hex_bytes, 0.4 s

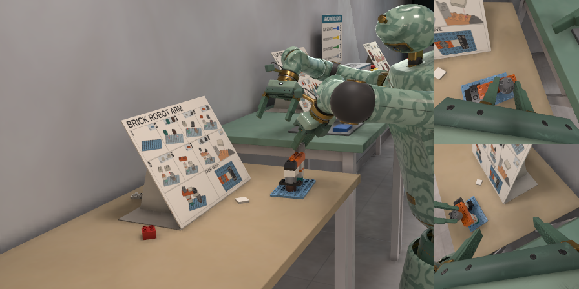R 170 287 1580, -41 82 -41, -70 0 71, 109. L 226 343 1402, -37 78 50, 80 0 60, 31. Base. Camera 1230, -1 23 97, 100 5 0

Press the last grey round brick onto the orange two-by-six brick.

8008008008008008000197FD7F08958137FF7EACF5800800800
